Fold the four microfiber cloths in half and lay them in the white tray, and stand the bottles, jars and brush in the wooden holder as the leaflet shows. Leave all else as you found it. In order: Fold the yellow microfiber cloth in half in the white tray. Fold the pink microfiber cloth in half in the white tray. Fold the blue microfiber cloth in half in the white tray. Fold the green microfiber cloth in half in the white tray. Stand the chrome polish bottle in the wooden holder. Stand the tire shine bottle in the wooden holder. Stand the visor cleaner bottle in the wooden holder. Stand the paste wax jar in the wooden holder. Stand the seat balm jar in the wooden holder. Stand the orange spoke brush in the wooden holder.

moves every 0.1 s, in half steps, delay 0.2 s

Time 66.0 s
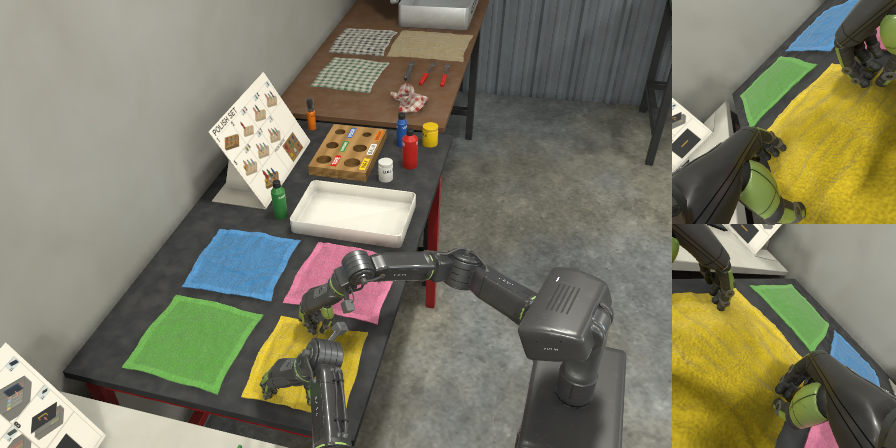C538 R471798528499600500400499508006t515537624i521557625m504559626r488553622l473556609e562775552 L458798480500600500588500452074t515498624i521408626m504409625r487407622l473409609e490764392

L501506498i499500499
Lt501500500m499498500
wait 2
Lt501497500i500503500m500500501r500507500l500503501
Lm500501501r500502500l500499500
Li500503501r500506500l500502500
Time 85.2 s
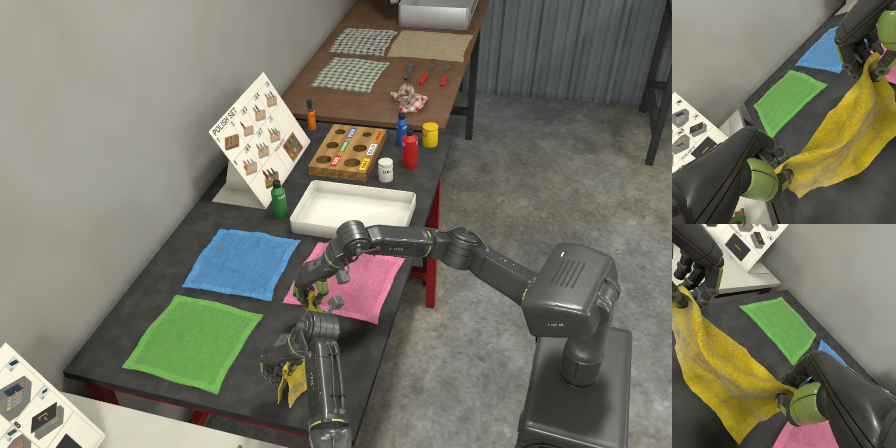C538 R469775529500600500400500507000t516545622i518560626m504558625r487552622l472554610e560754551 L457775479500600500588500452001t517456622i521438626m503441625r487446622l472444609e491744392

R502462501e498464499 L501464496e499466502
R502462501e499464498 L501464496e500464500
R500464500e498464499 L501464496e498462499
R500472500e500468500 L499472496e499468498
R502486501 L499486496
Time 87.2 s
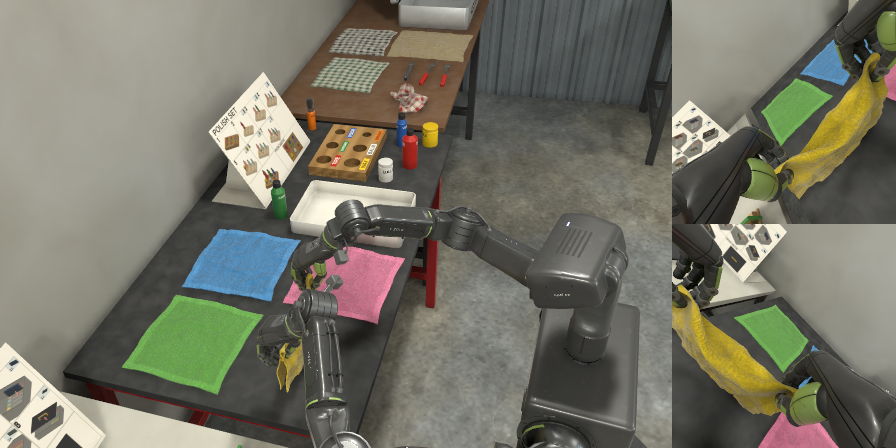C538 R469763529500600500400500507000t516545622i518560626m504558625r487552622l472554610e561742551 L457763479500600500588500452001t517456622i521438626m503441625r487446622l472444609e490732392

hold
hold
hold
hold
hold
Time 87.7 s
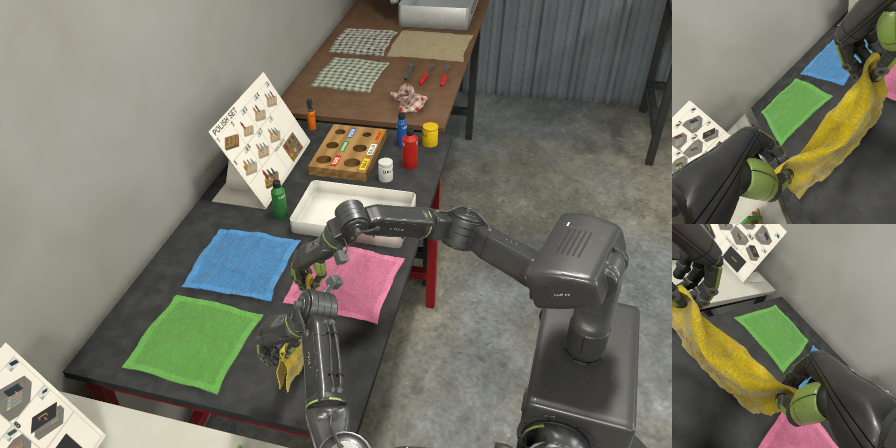C538 R469763529500600500400500507000t516545622i518560626m504558625r487552622l472554610e561742551 L457763479500600500588500452001t517456622i521438626m503441625r487446622l472444609e490732392

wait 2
R502496499
R501496496 L500498492 B501499500
R502498494 L501498490 B501497500
R502498492 L500500487 B501496500
R503498490 L502500488 B502495500
R502496486 L501498484 B502494500
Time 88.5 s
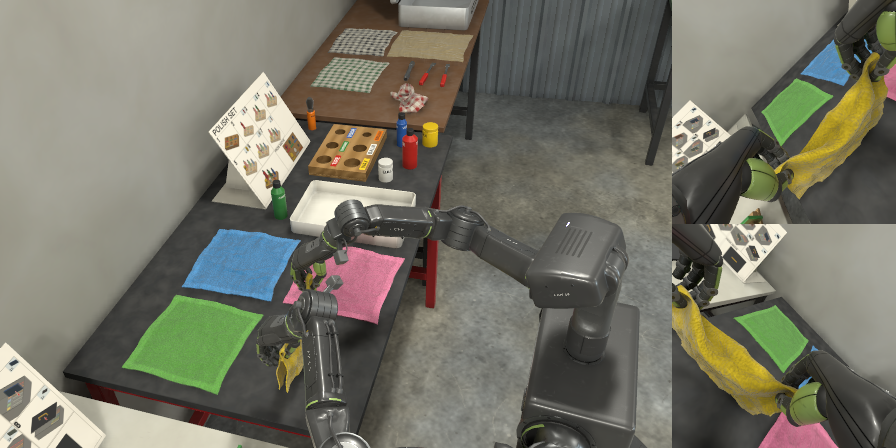C538 R469763529500600500400500507000t516545622i518560626m504558625r487552622l472554610e560742552 L457763479500600500588500452001t517456622i521438626m503441625r487446622l472444609e490732392

R500498485 L499498481 B503493500
R501498484 L502498480 B503493500
R501498482t504526486 L501498477 B504492500
R502498478 L499498475 B504490500
R502498478 L502498473 B504489500
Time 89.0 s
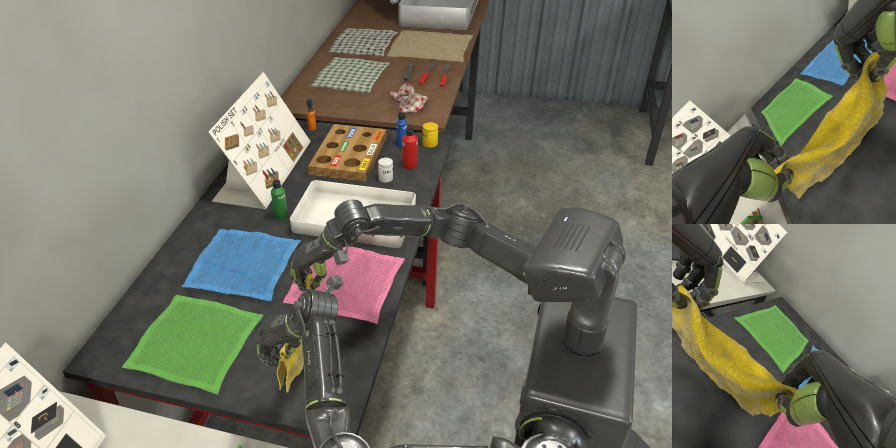C538 R469763529500600500400500507000t516545622i518560626m504558625r487552622l472554610e559742555 L457763479500600500588500452001t517456622i521438626m503441625r487446622l472444609e490732392

R502498478i502478491 L502498473 B504489500
R504498474 L502498471 B504488500
R503498470 L500498466 B505487500
R501498469m500493497 L502498467 B505487500
R501498469 L501498469 B506486499
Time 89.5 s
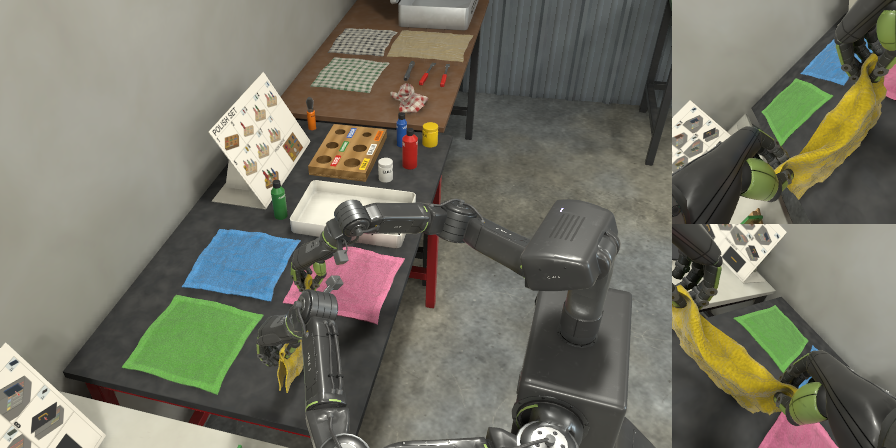C538 R469763529500600500400500508000t520545622i526560626m504554623r487552622l472554610e557742560 L457763478500600500588500452001t517456622i521438626m503441625r487446622l472444609e490733392

R502498467 L502500467 B506485499
R503498468r500499500l500499500 L502498467 B506485500
R503498468 L502498465 B506485500
R502496465 L503496463e506498466 B506485500
R502496465 L502498465e507494469 B506484500
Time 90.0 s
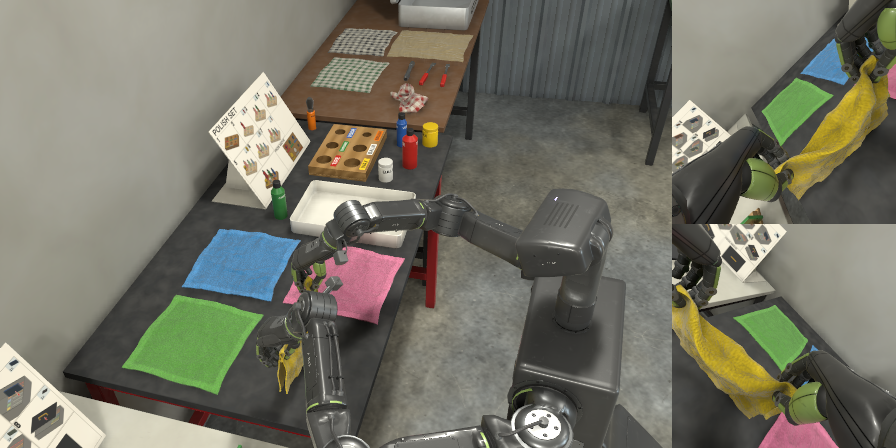C538 R469763529500600500400500508000t521545622i527560626m504552623r487552622l472554610e554741566 L457763478500600500588500452001t517456622i521438626m503441625r487446622l472444609e491734392

R502498465 L502498465e508500467 B506484500
R502500465 L502498465 B506484500
R502494467 L502494465 B506484500
R502500465 L502500465 B506484500
R502498465 L502498467 B506485500
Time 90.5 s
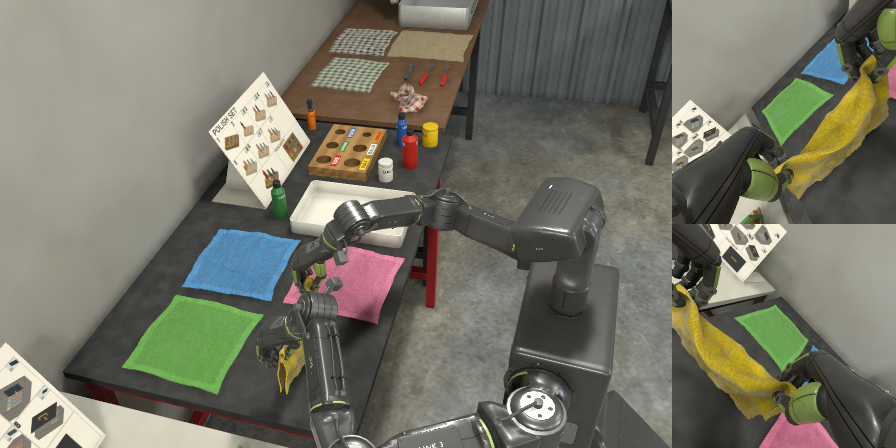C538 R469763529500600500400500508000t521545622i527560626m504552623r487551622l472553610e550741571 L457763478500600500588500452001t517456622i521438626m503441625r487446622l472444609e494734393

R503496468 L502498467 B506485499
R503498468 L503498468 B506485499
R503498470 L503496470 B506486500
R502498471 L503496470 B505486500
R502498471 L503498470 B505486500
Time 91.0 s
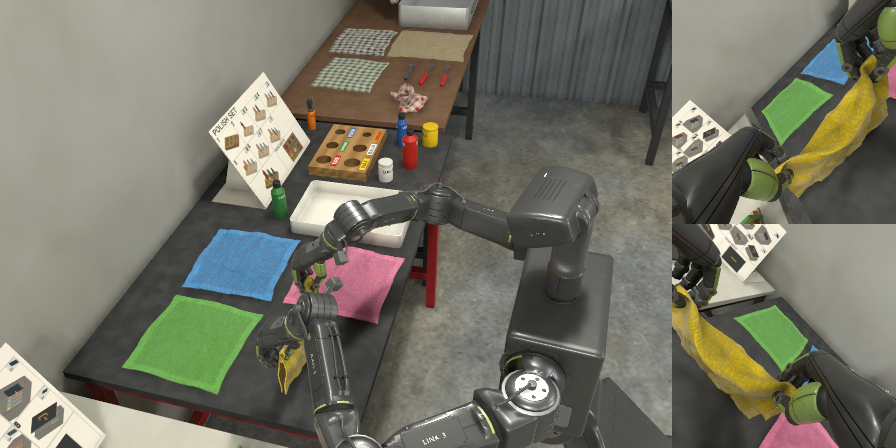C538 R469763529500600500400500508000t521545622i527560626m504552623r487551622l472553610e547740576 L457763478500600500588500452001t517456622i521438626m503441625r487446622l472444609e496735394

R502498471 L502498471 B505487500
R503498476 L501498475 B505488500
R502498478 L501498475 B504489500
R502498478 L502498478 B504490500
R502496480e490508484 L504496480 B504490500
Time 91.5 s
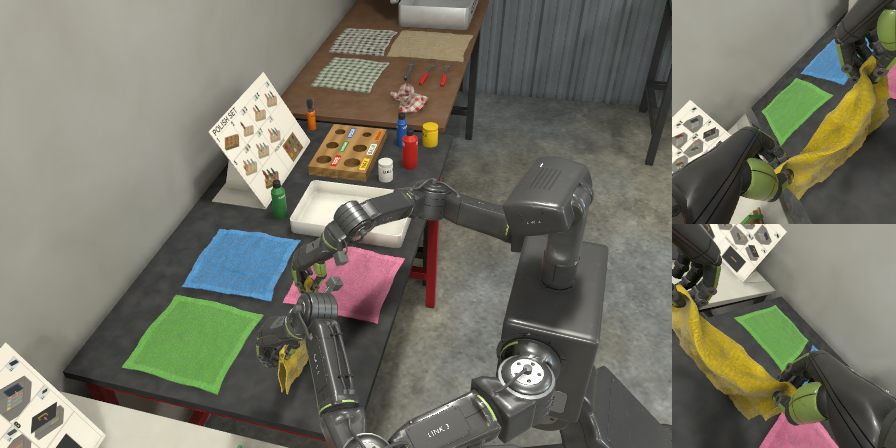C538 R469763529500600500400500508000t521545622i527560626m504552623r487551622l472553610e544739579 L457763478500600500588500452001t517456622i521438626m503441625r487446622l472444609e499736395

R503496482e490508484 L504496480 B504491500
R502498486e491500487 L503498484 B503492500
R502498486 L502498486 B503493500
R503500489 L502498488 B502494500
R503498490 L503496490 B502496500
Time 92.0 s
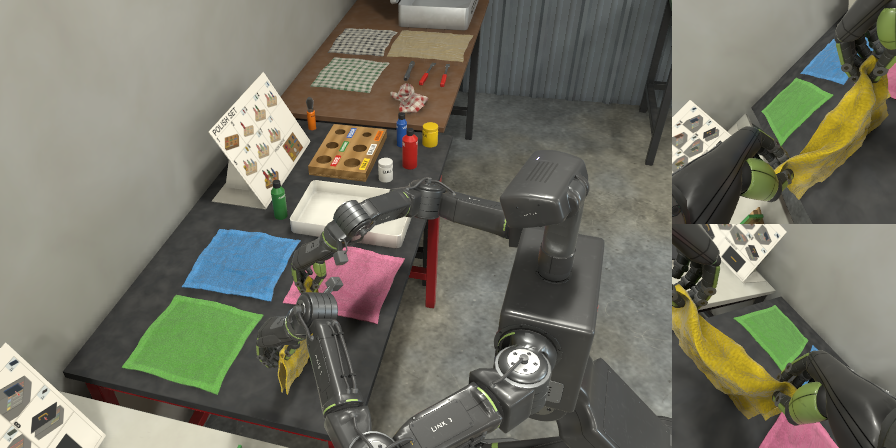C538 R469763529500600500400500508000t521545622i527560626m504552623r487551622l472553610e542740581 L457763478500600500588500452001t517456622i521438626m503441625r487446622l472444609e502736395

R504496493 L502498492 B501497500
R503496497 L502498494 B501497500
R502498499
hold
hold
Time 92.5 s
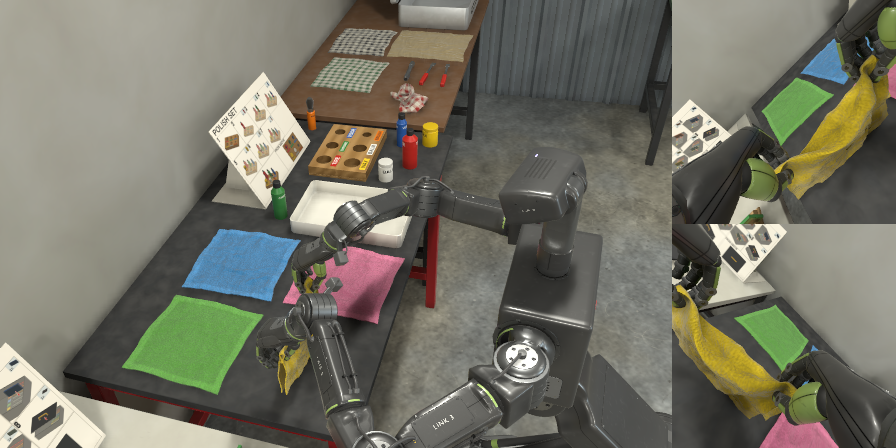C538 R469763528500600500400500508000t521545622i527560626m504552623r487551622l472553610e541740582 L457763478500600500588500452001t517456622i521438626m503441625r487446622l472444609e503736396

hold
hold
hold
R513500498500504500500 L499498504499504502500
R525502493499510502500 L497500503499510502500
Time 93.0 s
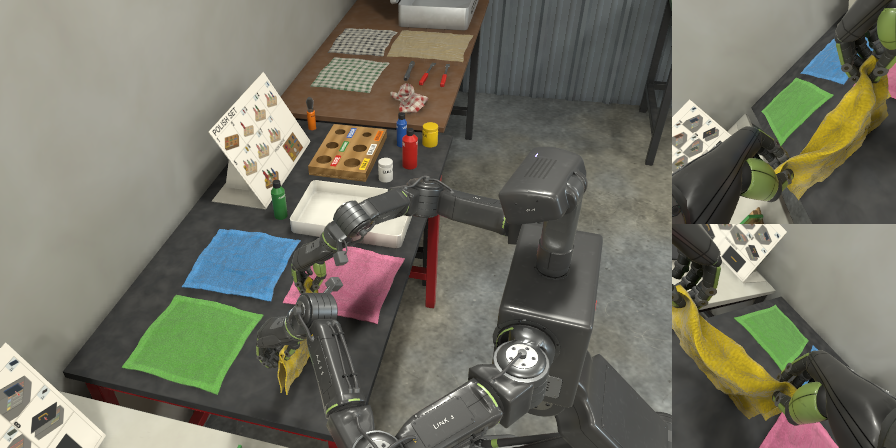C538 R469763528500600500400500508000t521545622i527560626m504552623r487551622l472553610e541740582 L457763478500600500588500452001t517456622i521438626m503441625r487446622l472444609e503736396

R531504488501516502500 L495502503501516502500
R533504487501520502500 L493502504501520502500
R534504485500522500500t499526486e494488492 L492504506499522502500
R532504484500522500500e494478492 L494502507500522500500
R529502486502522501500m501496498e495468490 L496502507502522501500
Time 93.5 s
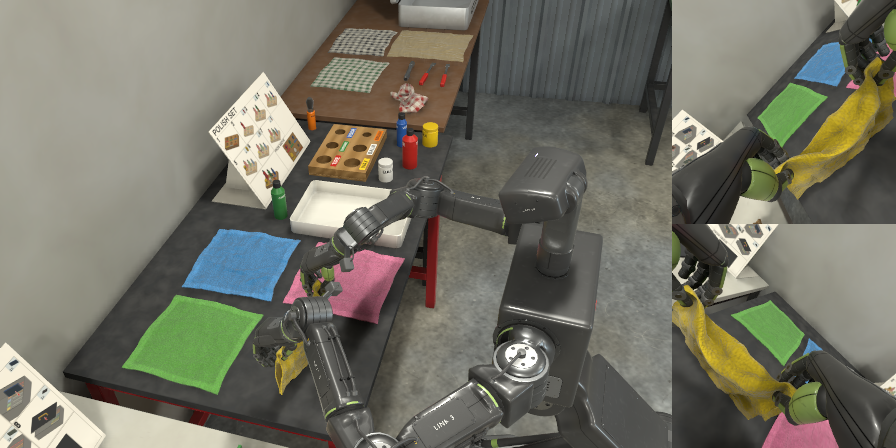C538 R475764526499600500402499521000t521545622i527559626m504552623r487551622l472553610e541739581 L455764479499600500581501441001t517456622i521438626m503441624r487446622l472444609e503738396

R527502485501522502500e495466490 L496500507501522502500i499523491
R527504485500522500500e494466486 L498506508501522502500
R528502483500522500500e493462481 L495502509501522502500
R528504483502522501500e492470479 L497504510500522500500m501508497r500501500
R526502483501522502500e492466477 L497498510502522501500t500473485
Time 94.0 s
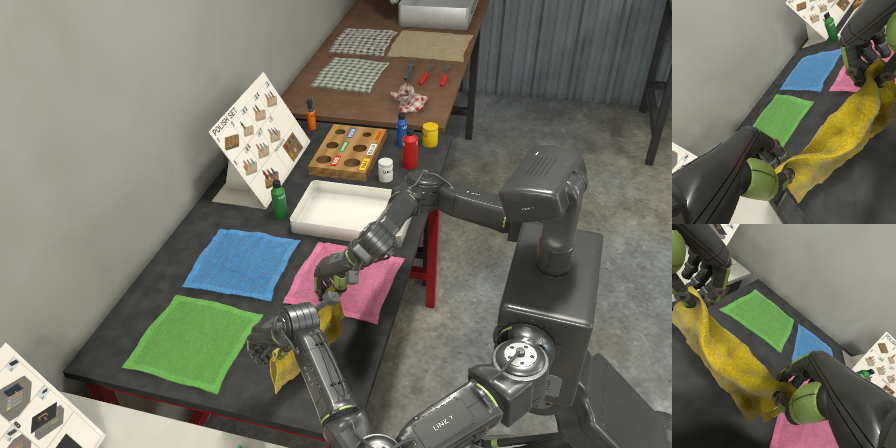C538 R483766521498600501409498541000t521545622i527560626m505553623r487551622l472553610e539730578 L453766480498600502567503426001t519456622i524439626m503441624r487446622l472444609e503739396

R524504482500522500500e493466475 L499502510501522502500
R524504482500520500500e493464469 L501504511501522502500l500501500
R524502482502522501500e493468469 L501502511502522501500
R524502482502522501500e493466462 L501502511500522500500
R523502480500522500500e494466463 L500502513499522502500
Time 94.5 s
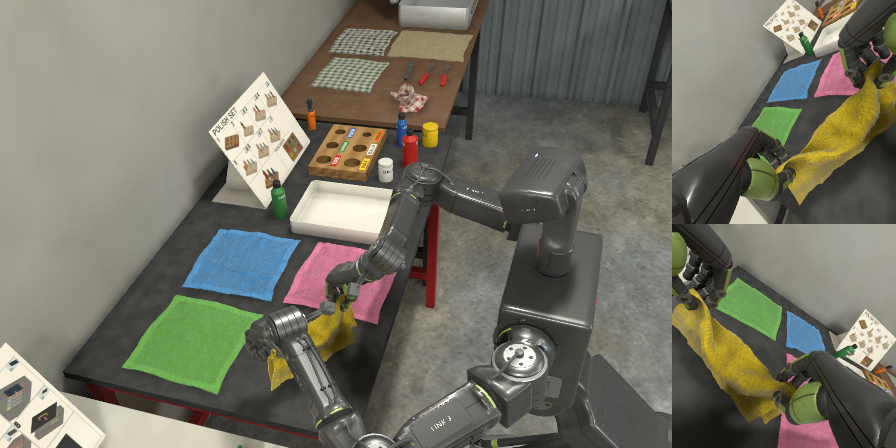C538 R489767516497600503419496559000t520545622i527559626m505553623r487551622l472553610e537721571 L452767483497600503550504413000t520456622i525439626m504442624r487447622l472445609e501741398

R521504479500522500500t500526486e495468461 L500504513501522502500
R521504479502522501500e496470459 L502502513502522501500
R520502481502520501500e496476459 L503502511500520500500
R517502484500516500500m500495498e497484468 L503502509500516500500
R512500489500512500500e496496478 L503500509502512501500
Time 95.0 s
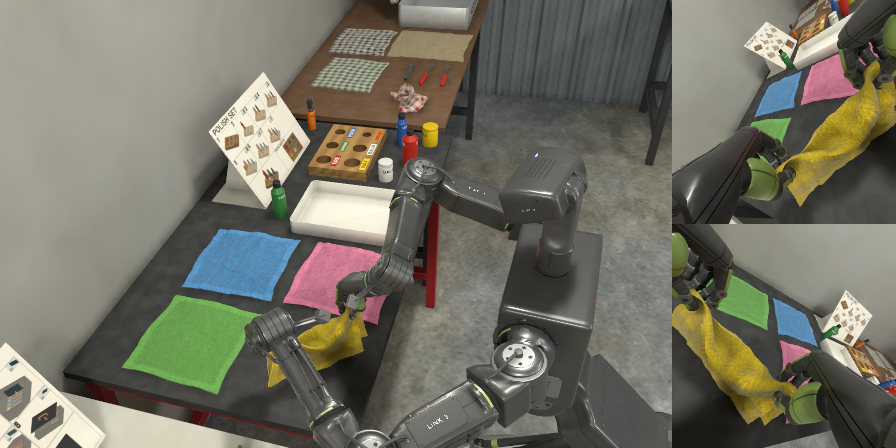C538 R494769510498600504433495574000t520545622i527559626m505553623r487551622l472553610e536712560 L451769486498600505531505405000t521456622i525439626m504443624r487447622l472445609e499742402

R507498496
R504498499500502500500 L503498503499502502500
hold
hold
hold
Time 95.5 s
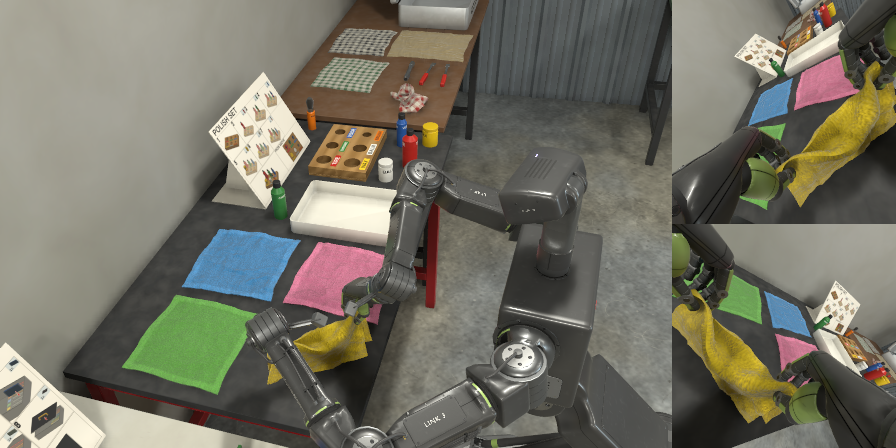C538 R496769508498600505439495579000t520545622i527559626m504553623r487551622l472553610e536712558 L451769487497600505523506403000t521456622i525439626m504443624r487447622l472445609e499743403

hold
R503498503
L503496503
R503500503
hold
L504498501
hold
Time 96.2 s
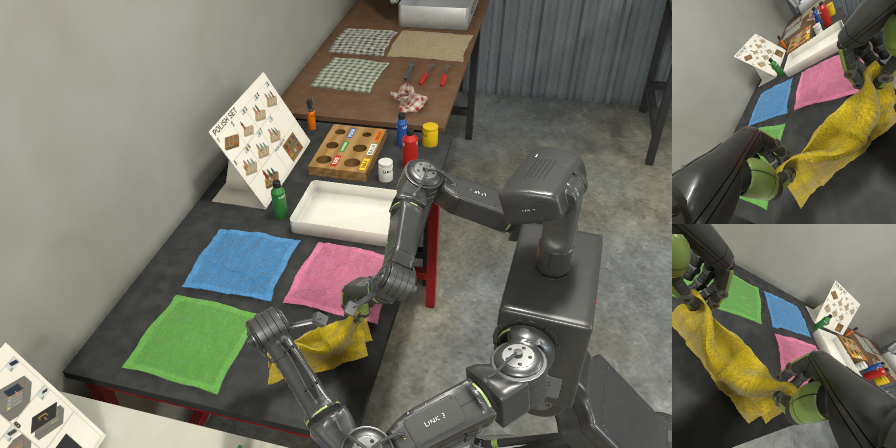C538 R496769509498600505439495579000t520545622i527559626m504553623r487551622l472553610e536712558 L452769488497600505524506403000t521456622i525439626m504443624r487447622l472445609e499742403

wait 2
B501499497
B505498489
B511496478
B517494466
B522492455
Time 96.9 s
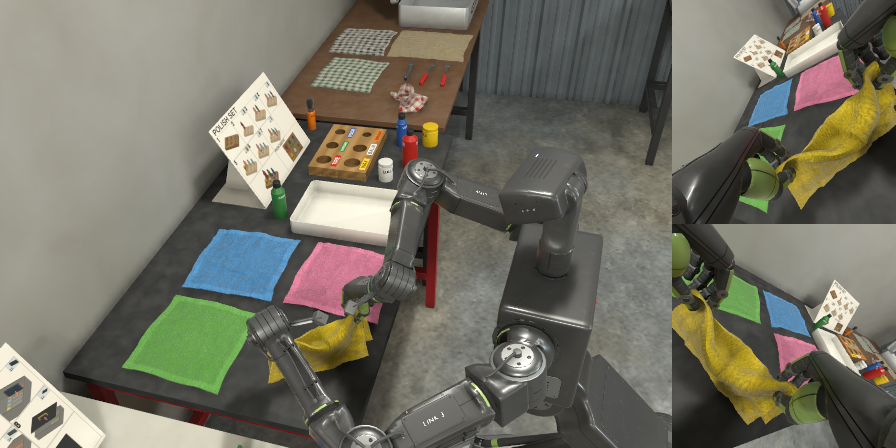C538 R496769511498600505441495580000t520545622i527559626m504553623r487551622l472553610e536712562 L451769491497600505522506403000t521456622i525439626m504443624r487447622l472445609e494743408

B526490445
B530488437
B533487430
B534486426
B535485424
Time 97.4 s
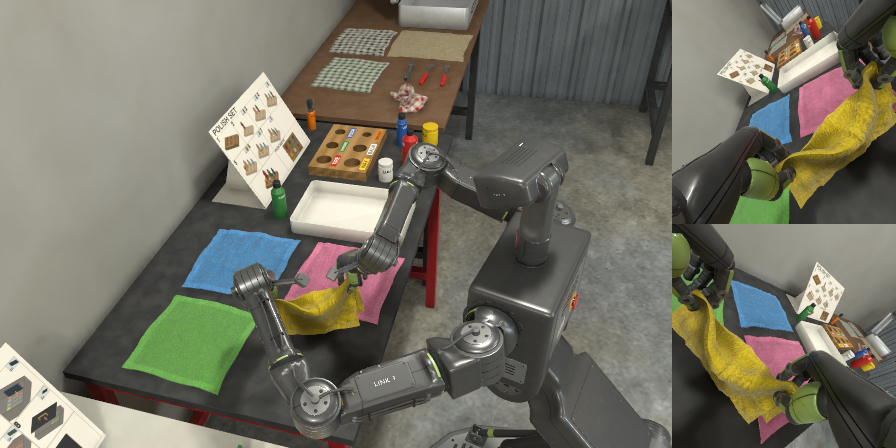C538 R492770542499600505458495591000t519545622i527559626m504554623r487551622l472553610e543712585 L444769531499600506502506400000t521455622i525439626m504443624r487447622l472445609e469743443

R504496499 B536485423
B536485423
B535486426
B533487431
B529488438
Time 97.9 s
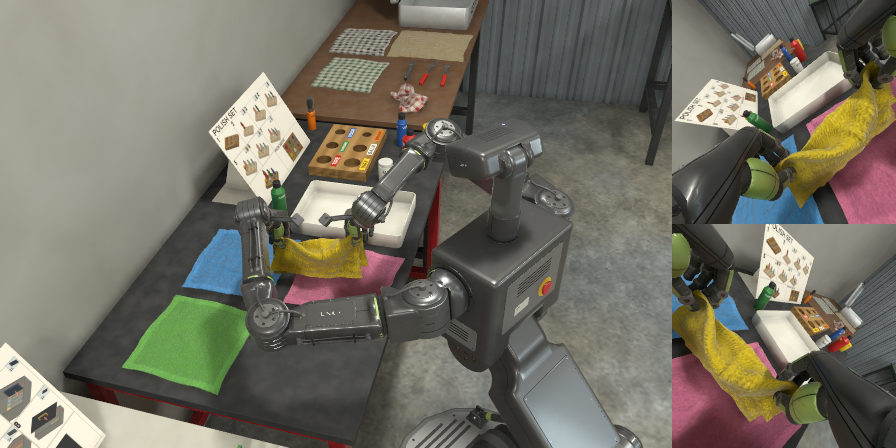C538 R498769586501600505486495599000t519546622i527559626m504554623r487551622l472553610e559712612 L449769589500600506473505404000t522455622i525439626m504443624r487447622l472445609e448742498

B525490446
B521492455
B516494465
B511496477
B506498489
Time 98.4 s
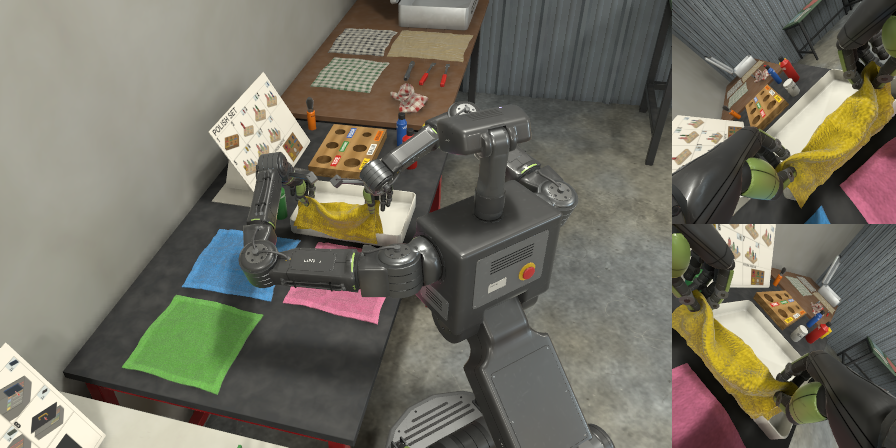C538 R511769616502600505506495600000t519546622i527559626m504554623r487551622l472553610e574712627 L464769629501600505454505412000t522455622i525439626m504444624r487447622l472445609e443742536

hold
hold
hold
hold
hold
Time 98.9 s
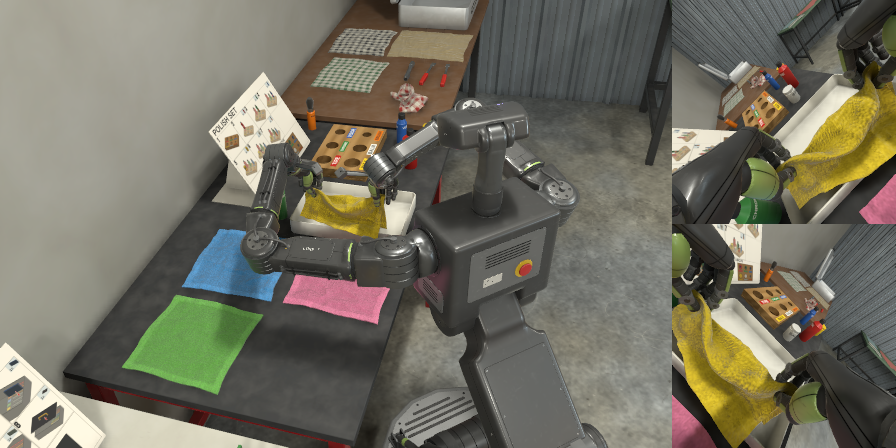C538 R513769619502600505509495599000t519546622i527559626m504554624r487551622l472553610e575712628 L466769634501600506451506413000t522455622i525439626m504444624r487447622l472445609e443742540

hold
hold
hold
hold
hold
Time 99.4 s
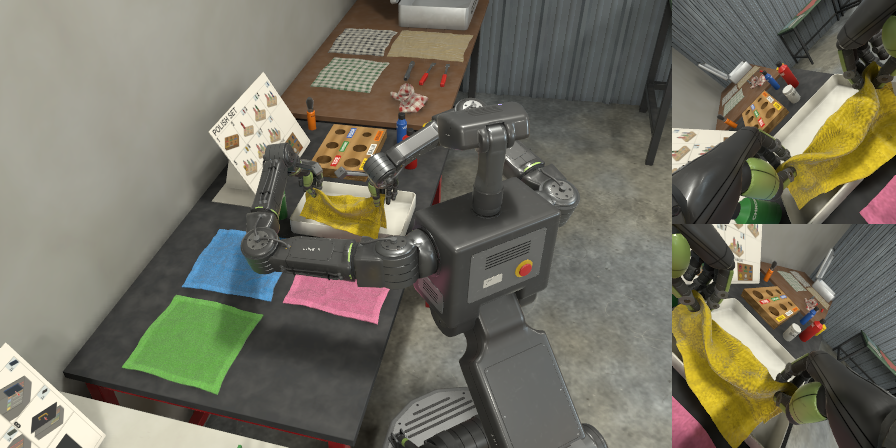C538 R513769620502600505510495599000t519546622i527559626m504554624r487551622l472553610e576712628 L466769634501600505451505413000t522455622i525439626m504444624r487447622l472445609e443742540

hold
hold
hold
hold
hold
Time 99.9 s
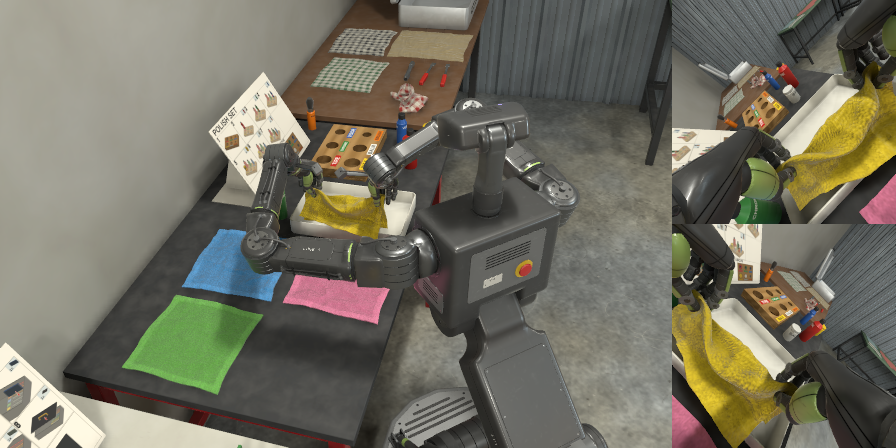C538 R513769620502600505509495599000t519546622i527559626m504554624r487551622l472553610e576712628 L466769634501600506451506413000t522455622i525439626m504444624r487447622l472445609e443742540

hold
hold
hold
hold
hold
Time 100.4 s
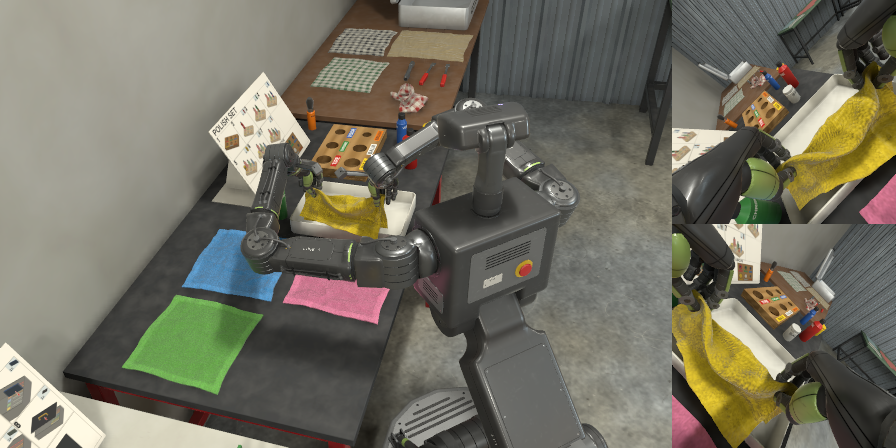C538 R513769620502600505509495599000t519546622i527559626m504554624r487551622l472553610e576712628 L466769634501600506451506413000t522455622i525439626m504444624r487447622l472445609e443742540

hold
hold
hold
hold
hold
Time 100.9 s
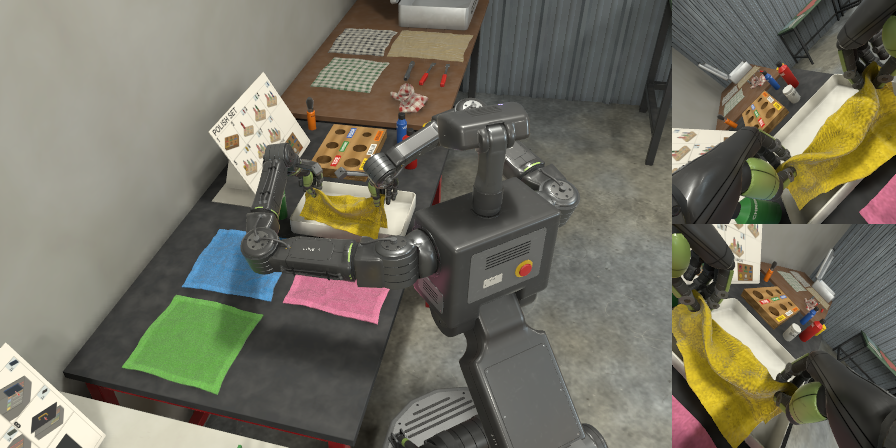C538 R513769620502600505509495599000t519546622i527559626m504554624r487551622l472553610e576712628 L466769634501600506451506413000t522455622i525439626m504444624r487447622l472445609e443742540

hold
hold
hold
hold
hold
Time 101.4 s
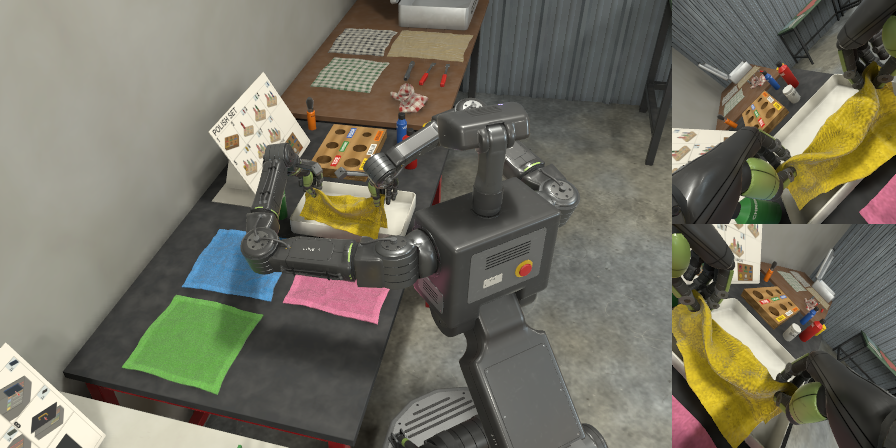C538 R513769620502600505509495599000t519546622i527559626m504554624r487551622l472553610e576712628 L466769634501600506451506413000t522455622i525439626m504444624r487447622l472445609e443742540

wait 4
R503504503 L503504503
R506510508 L506510508
R508518515498500501500 L508518515498500501500
R509522519 L507522519
R508524521 L508522521498500501500
R508520521e510502507 L509520519
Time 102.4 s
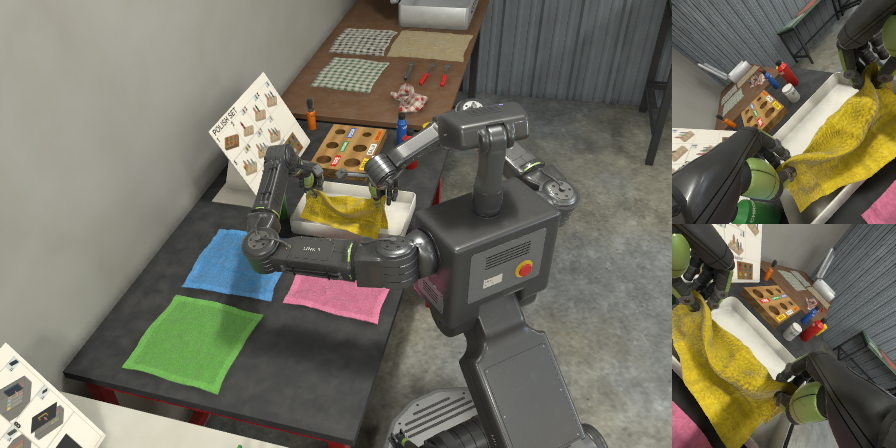C538 R514773622501600504510496599000t519546622i527559626m504554624r487551622l472553610e577714630 L467772637501600505451504413000t522455622i525439626m504444624r487447622l472445609e444744543

R510520522498500501500e513488504 L510518522
R512518522e515494507 L510518524498500499500
R512516524e514502508 L512518524
R511516526e514510510 L511516526499500502500
R511516526 L511516526499500502500
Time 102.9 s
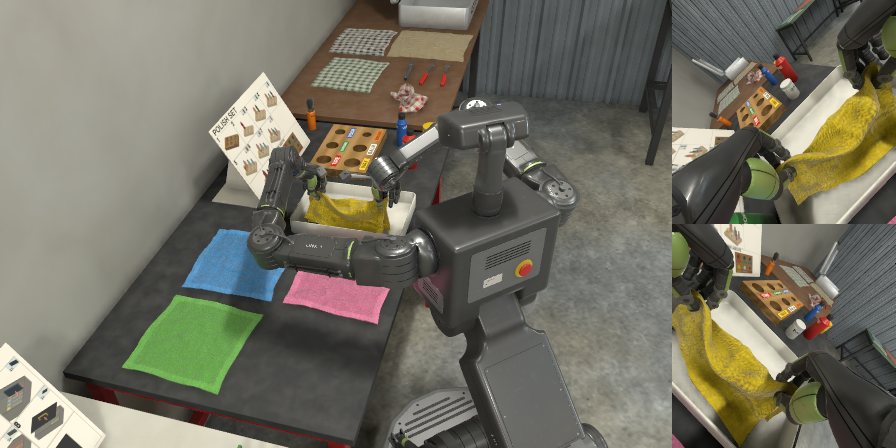C538 R516779628501600503509497600000t519546622i527559626m504554624r487551622l472553610e581714632 L469779643501600503451503413000t522455622i525439626m504444624r487447622l472445609e446746549

R511516526499500502500 L511516526
R511516526498500501500 L511516526
R511516526 L511516526499500502500
R511518526 L512516524
R509518526 L512516524
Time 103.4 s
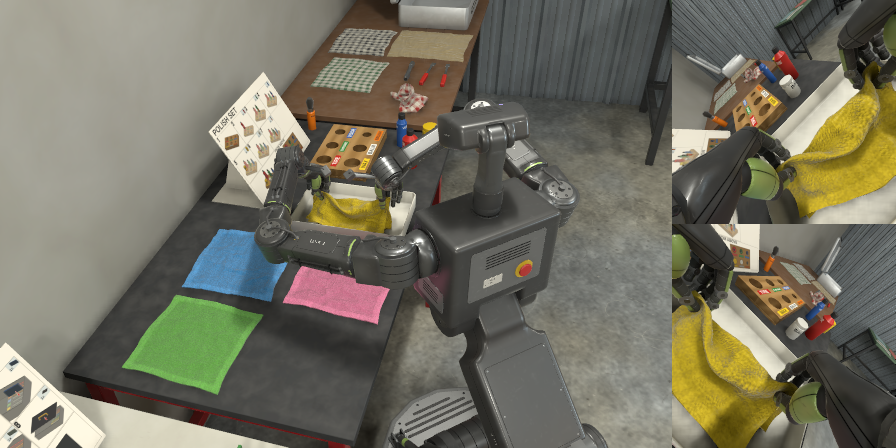C538 R518784636501600501510499600000t519546622i527559626m504554624r487551622l472553610e585717636 L471784651501600502451502413000t522455622i525439626m504444624r487447622l472445609e450748557

R511516526499500502500e515522513 L511516526500500500500
R512516524e517524513 L511516526
R512518524 L512518524
R511518526 L512518524498500501500
R510518524500500500500 L510516524
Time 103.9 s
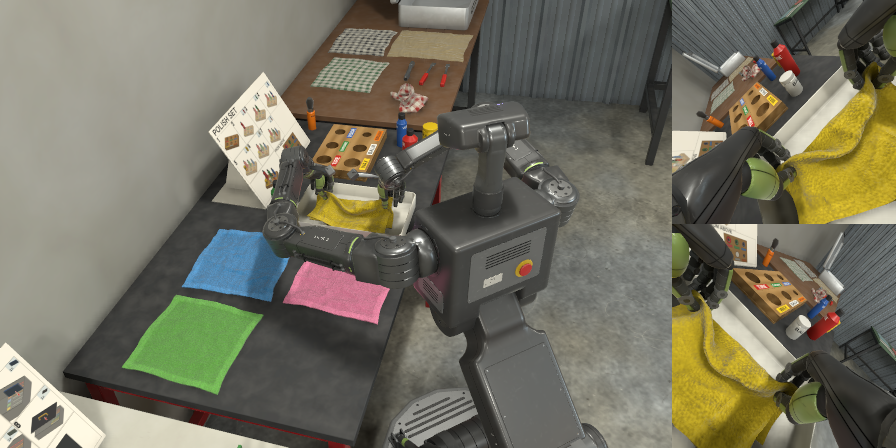C538 R520789643500600501509499600000t519546622i527559626m504554624r487551622l472553610e589722638 L474789658500600501451501413000t522455622i525439626m504444624r487447622l472445609e455750563

R510516524 L510516524
R509512519 L509514519
R506510514499500502500 L509508513
R505504506 L505502506
R504500501500500500500
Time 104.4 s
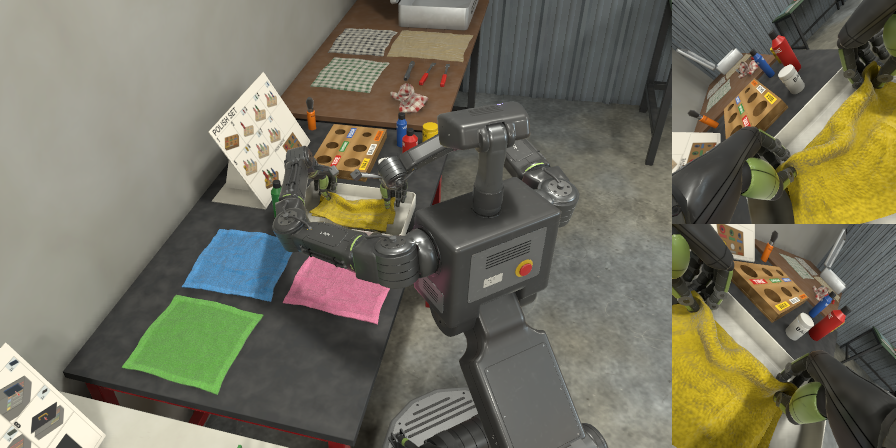C538 R522794649500600501509499600000t519546622i527559626m504554624r487551622l472553610e592724640 L475794664500600500451500413000t522455622i525439626m504444624r487447622l472445609e459751569

hold
hold
Lt498474486
R502496499498500499500t500517492i493484494m500497499r500502500l500502500 L502498501t496482491i496517493m500503498r500498500l500498500
R502494501t497496500i494499498m500508501r500511500l500510500 Lt494503500i497503498m500494501r500489500l499491501
R503492503t497488502i495501499m500507502 L503494503t493512502i497500499r500492499l499491500
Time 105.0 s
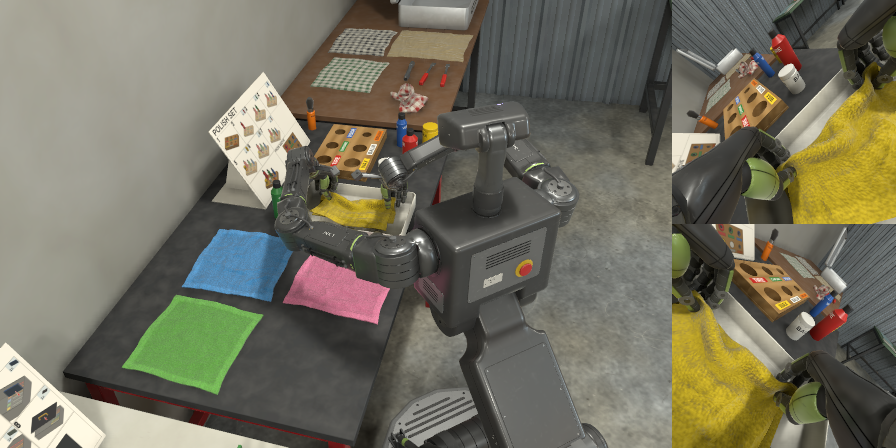C538 R522795650500600500509500600000t518546622i526559626m504554623r487552622l472554610e592724640 L476794665500600500451500413000t522455622i524439626m504444624r487447622l472445609e460751570

R505490506t497474502i498513499m500515501r500520500l500518500 L505488506t494525502i498488499m500485501r500483500l500485500
R506486508t498481503i498506500m500509502r500505500l500506500 L506484508t495518502i499495500m500493501r500495500l501494500
R505480510t499481501i499514500m500515500r500509500l500510500 L507480511t498519501i499487500m500486501r500487500l500488500
R507476512t500496500i499503500m500507500r500504500l501504499 L509476513t500504500i500497500m500488501r500496500l501495500
R508472515t500492500i500510500m500513500r500511500l501512499 L508470515t501508500i500491500m501482500r500493500l501489500
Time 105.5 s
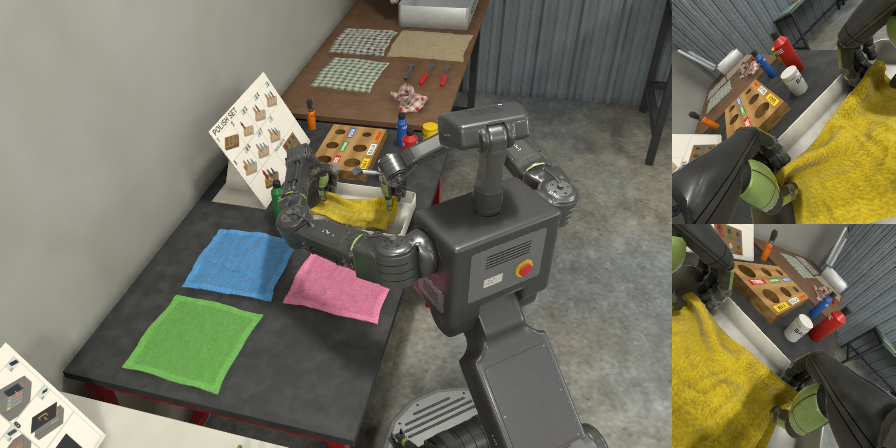C538 R523792652500600500509500600030t515523625i521569625m504568625r487567622l472569610e593723640 L476792666500600500451500413030t514477624i521431626m504433625r487432622l472430610e461749572

R509468517t500498500i500503500r500506500l500506500 L507466517t501501500i500497500r500496500l501496500
R509462513t500492500i500508500m500516500r500509500l500507500 L506460514t500507500i500492500m500486499r500491500l500492500
R507458506t501496500i500504500m500504500r500505500l500504500 L504456507t500505500m500494500
R502454494t501492500i500507500m500504500r500508500l501504500 L500454494t500508500i500492500m499499500r500492500l500494500
R497452482i500505500l500506500 L495452482t500506500i500494500r500494500l500494500e489474495
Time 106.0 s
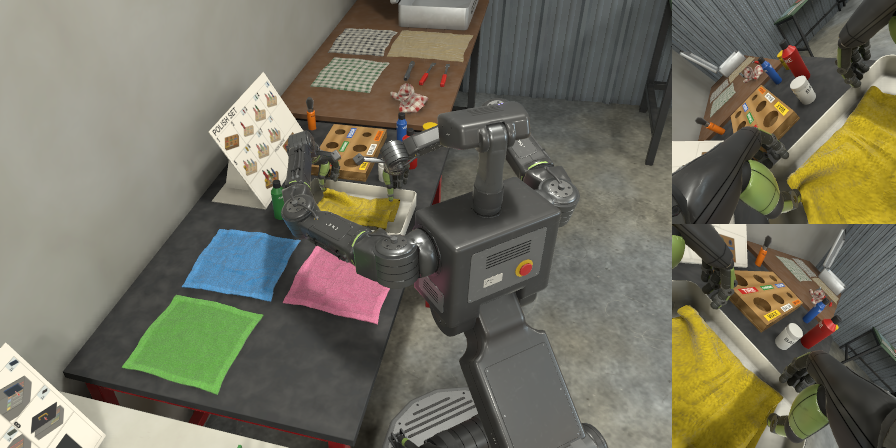C538 R525783656500600499509501600052t515514624i521579625m504585625r487580622l472581609e597718640 L477783671500600500451500413054t515486624i521421625m504413625r487420622l472418610e464744576

R496454472t500490500i500510500m500507500r500509499l500510499 L490454472t500509500i500491500m500496501r500491500l501494499e480474484
R493458467 L489456467t500507500
R493462462l500505499 L488462463m500496500l500496499
R493466460r500502500 L489464461l499496499
R494474465 L491474466
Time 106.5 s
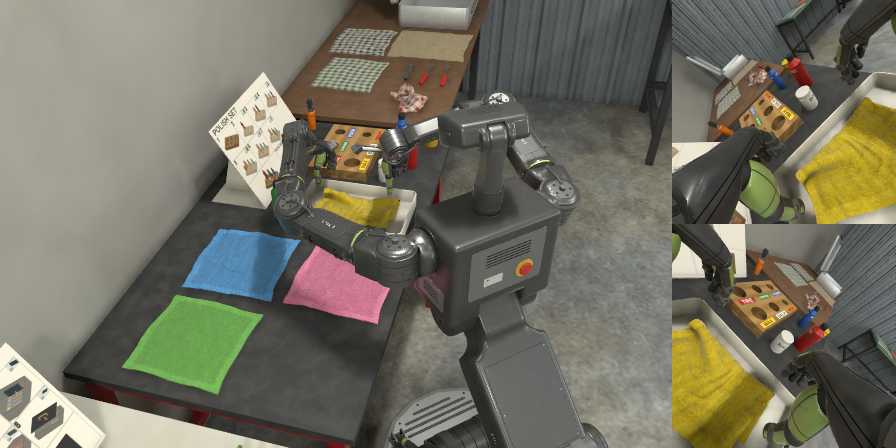C538 R523771649500600500509500600071t515504625i521590625m504590625r487590621l472592608e595712638 L474771664500600500451500413071t515496625i521410626m504410626r487410622l473410609e459739570

R493482473 L493482473
R498490485 L496490484
L502494494498502499500
R502498499
L504498499500500500500
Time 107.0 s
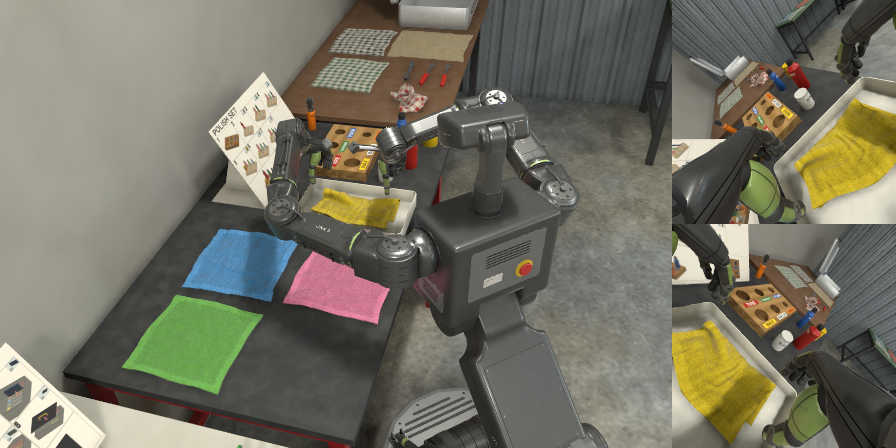C538 R521767643500600499509500600072t515503624i521590625m504590625r487591621l472592608e593709636 L472768658500600500451500413072t515497624i521410626m504410625r487410622l472409609e455738566

hold
hold
R499502496500502500500t500506500i500494500m500494500r500494500l500495501
R495508494498504501500t500512500i500488500m500488500r500488500l500488501
R490516491494506500500i500488500m500488500r500488500l500487501
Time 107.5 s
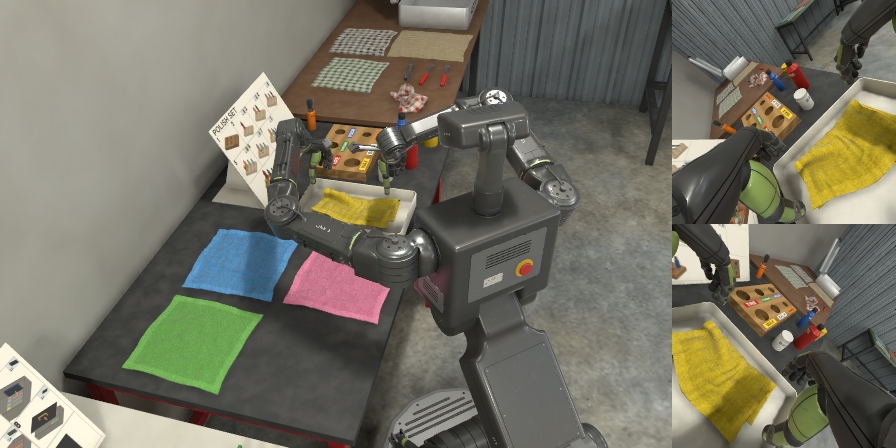C538 R521768642500600499510501600070t515504624i521589625m504590625r487590621l472591609e592709636 L472768658500600500451500413072t515497624i521410626m504410625r487410622l472409609e455738566

R487518488493508502500t500511500i500488500m500488500r500488500l500489500
R486520483493508502500t500510500i500488500m500488500r500488500l500489500
R486520483491508502500t500509500i500489500m500489500r500489500l500491500
R486520485491510502500t500509500i500495500m500495500r500495500l500496500
R486522485493510502500t500503500i500497500m500497500r500497500l500497500
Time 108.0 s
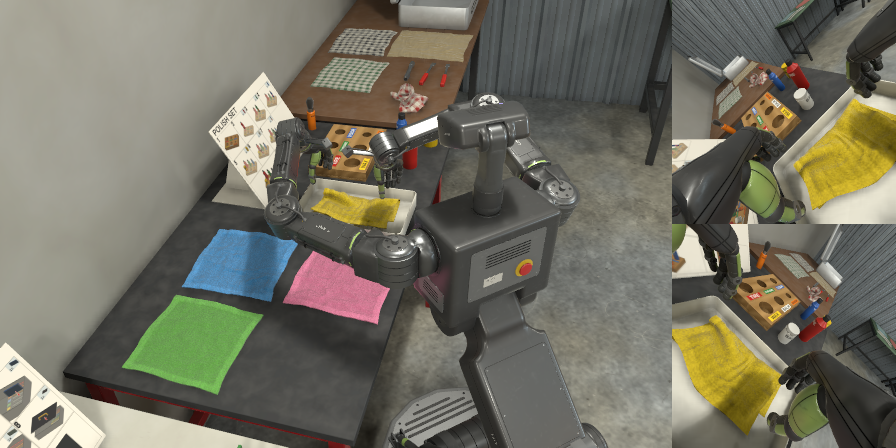C538 R517773639499600493517507598034t515521625i521570626m504570625r487570622l472572609e587713635 L472768658500600500451500413072t515497624i521410626m504410625r487410622l472409609e455738566

R487520488493508502500t500504500l500499500
R488520486491508502500t500504498i500496499m500497499
R486520485491508503500t500501500i500499500m500499500
R486522485493508504500t500501500
R487522488493508502500t500499501
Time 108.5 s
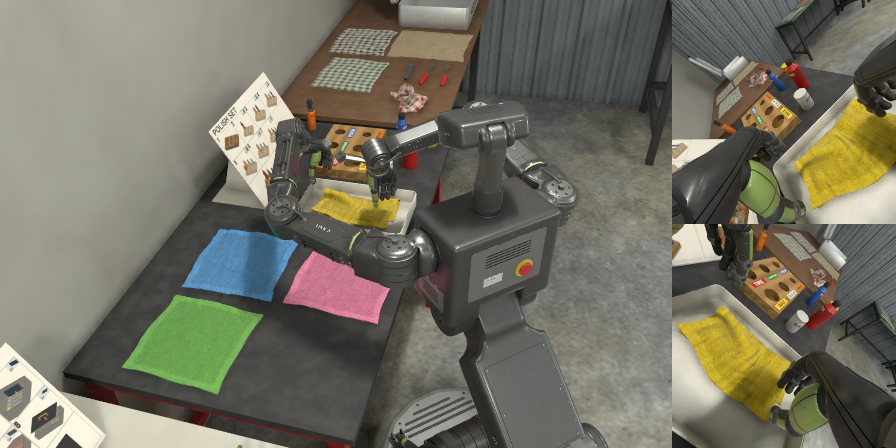C538 R512779635496599485525515596023t515528624i521565625m504566625r487567621l472570609e582718634 L472768658500600500451500413072t515497624i521410626m504410625r487410622l472409609e455738566

R489522488496506501500
R489524488496504501500
R490524491498504501500e486532498
R492524493e491544502
R494528492e488536498
